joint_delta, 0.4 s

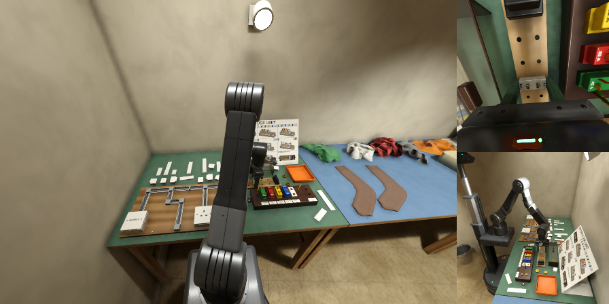R joints 17 48 91 0 42 73, 508 -202 30, 0 0 -100, -100 -1 0, 53. Torso joints 469. Base. Camera -82 -7 704, 79 -6 -61, -7 -100 0

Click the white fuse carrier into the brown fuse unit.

R501477500500523499490 B500500500
